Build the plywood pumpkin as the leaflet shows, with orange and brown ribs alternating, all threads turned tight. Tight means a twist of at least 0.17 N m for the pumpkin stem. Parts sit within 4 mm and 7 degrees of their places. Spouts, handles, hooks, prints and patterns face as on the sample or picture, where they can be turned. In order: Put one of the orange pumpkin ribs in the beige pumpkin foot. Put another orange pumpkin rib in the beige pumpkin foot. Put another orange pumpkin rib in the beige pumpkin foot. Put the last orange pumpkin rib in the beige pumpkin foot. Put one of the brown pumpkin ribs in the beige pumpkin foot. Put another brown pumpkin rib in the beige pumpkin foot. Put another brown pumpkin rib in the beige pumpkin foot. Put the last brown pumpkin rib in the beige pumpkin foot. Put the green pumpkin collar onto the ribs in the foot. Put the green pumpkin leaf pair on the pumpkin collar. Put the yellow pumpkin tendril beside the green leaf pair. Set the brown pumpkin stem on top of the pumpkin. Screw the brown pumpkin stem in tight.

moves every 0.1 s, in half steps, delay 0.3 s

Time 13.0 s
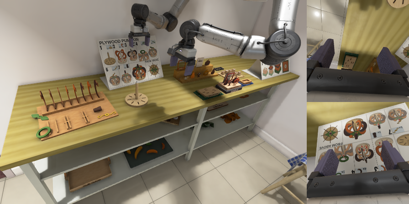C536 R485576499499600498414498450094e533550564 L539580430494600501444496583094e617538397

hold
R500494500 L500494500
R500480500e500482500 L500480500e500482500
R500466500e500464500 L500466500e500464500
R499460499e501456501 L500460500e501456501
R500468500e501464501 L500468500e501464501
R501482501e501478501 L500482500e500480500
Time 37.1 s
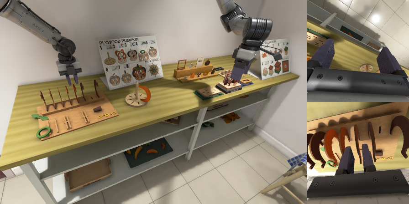C536 R408606428500600500584500554021e378496387 L598571406500600494434496425094e610529489

R499544501500498500500
R500538500
R500528500
hold
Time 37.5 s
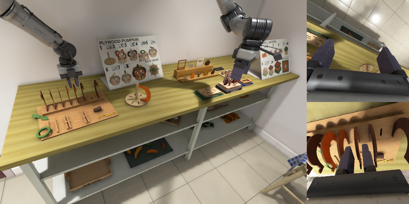C536 R408610428500600500584500554021e379499390 L598571406500600494434496425094e610529489

R500504500
hold
hold
R500500500500500500479
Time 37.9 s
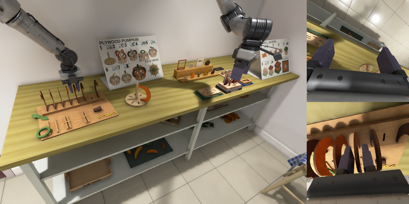C536 R408617429500600500584500555021e380503392 L598571406500600494434496425094e610529489

hold
hold
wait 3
R500496500
R500478500
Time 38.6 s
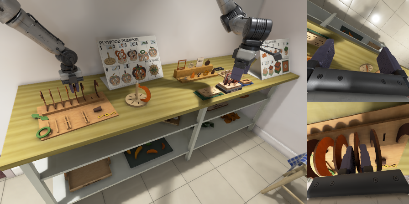C536 R408617429500600500584500555014e380503392 L598571406500600494434496425094e610529489

R500454500
R500428500e486456464
R500406500501500501500e490448444
R501392501503504506500e496446433
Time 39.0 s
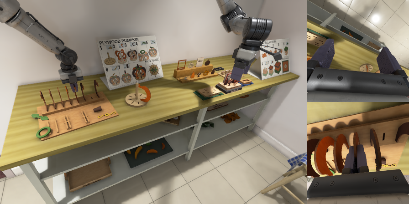C536 R408615429500600500584500555004e380502392 L598571406500600494434496425094e610529489

R507388505505508514500e506458432
R529410514510516526500e512488457
R556436525516526535500
R585468542524534538500
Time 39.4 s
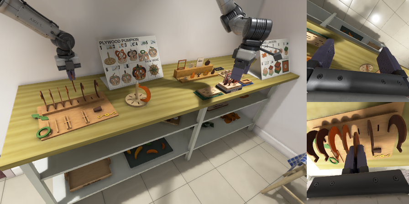C536 R408596429498600501584501554004e378492381 L598571406500600494434496425094e610529489

R604492551531538534500
R620502553532542520500
R624506549525544501500
R623514547518544487500
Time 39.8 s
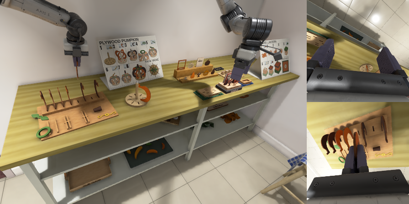C536 R419582434477596514590516540004e380495378 L598571406500600494434496425094e610529489

R621522546511546479500
R621534543504546480500
R617544539495546483500
R612552536479544489500
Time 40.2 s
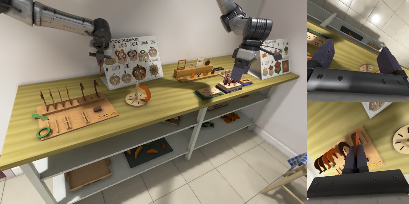C536 R445583445482590539598514513004e386512391 L598571406500600494434496425094e610529489

R609556533462542497500
R606556530451538509500
R599554525453534516500e603544639
R584554518463526515500e602540596
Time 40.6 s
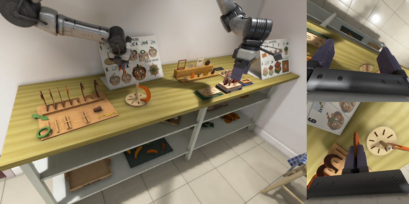C536 R470593453506593537598502479004e394523411 L598571406500600494434496425094e610529489

R562552505477514510500e583532551
R527548488488506505500e546522512
R502540476
R491530481
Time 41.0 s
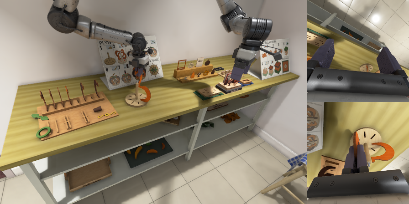C536 R491605459503600505590500456004e414533439 L598571406501600494434496425094e610529489

R496520493
R500512500
R500508500
hold
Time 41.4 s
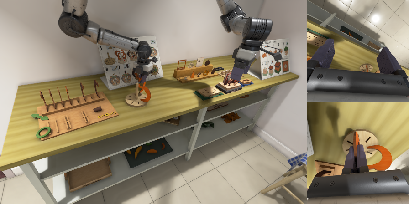C536 R494614455500600500588500453004e420536440 L598571406500600494434496425094e610529489

R500502500
hold
hold
hold
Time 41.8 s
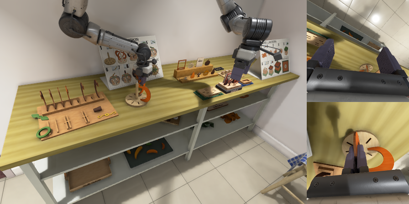C536 R494616455500600500588500453004e420537439 L598571406500600494434496425094e610529489

R497502500
R497502500501498501500
R497502500
R500502500
R500506500
R500508500
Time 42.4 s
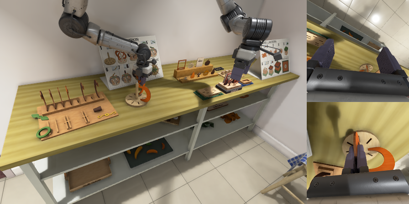C536 R493616455500600500589500454004e420537439 L598571406500600494434496425094e610529489

R500512500
R500514500
R501514501
R501510501
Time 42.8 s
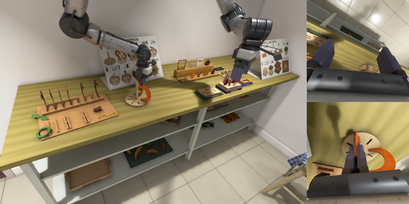C536 R493617455500600500589500454004e421537439 L598571406500600494434496425094e610529489

R500508500
R500508500
hold
hold
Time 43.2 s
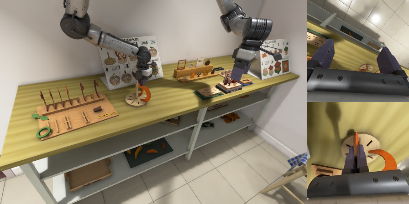C536 R493619455499600500589501454004e422538439 L598571406500600494434496425094e610529489

R500500500
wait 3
R500500500500500500517
hold
hold
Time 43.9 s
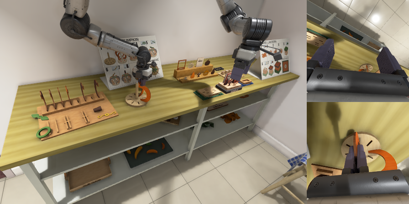C536 R493619455500600500589500454004e422538439 L598571406500600494434496425094e610529489

hold
hold
hold
R500492500
R500470500
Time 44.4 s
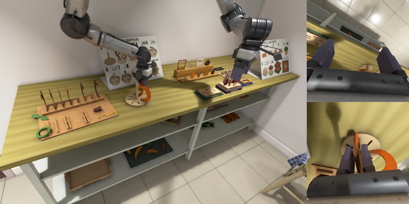C536 R493619455500600500589500454021e422538439 L598571406500600494434496425094e610529489

R497442500
R490416498500498500500e464478506
R471410492500492500500e451472494
R440426479500482500500e430468469
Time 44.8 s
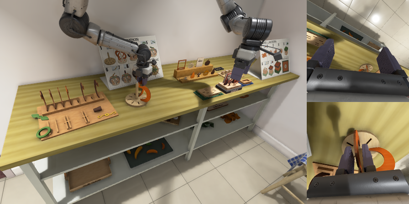C536 R494615455500600500589500454021e421537440 L598571406500600494434496425094e610529489

R408454468499472501500e413462438
R384480460499462501500e407454411
R376494457500456500500e408446394
R372498455500454500500e415438388
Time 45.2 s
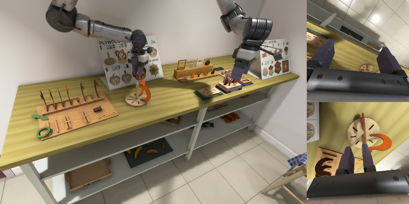C536 R485598453500600501593500462021e410531438 L598571406500600494434496425094e610529489

R372498455500454500500e428432387
R371498458500454500500e441426391
R373498457500454500500e453424393
R373498457500454500500
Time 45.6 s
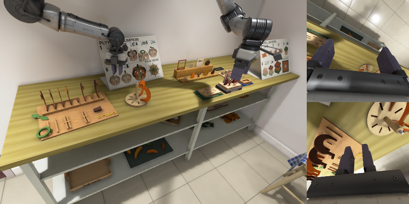C536 R462596444500600500599500489021e391520417 L598571406500600494434496425094e610529489

R373500454500454500500
R371500458500454500500
R377500461500458500500
R390506463500468500500
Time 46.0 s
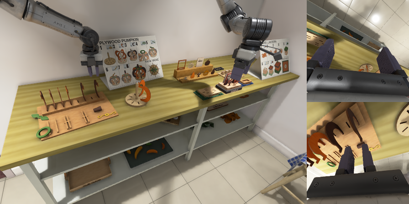C536 R431596434500600500596500528021e381504394 L598571406500600494434496425094e610529489

R412518470500482500500e501476469
R448536482500492500500
R478544493
R496534498
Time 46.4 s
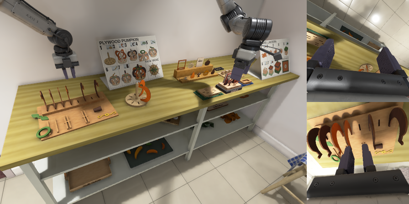C536 R408596426500600500586500552021e378490380 L598571406500600494434496425094e610529489

R500520500
R500510500
R500508500
hold
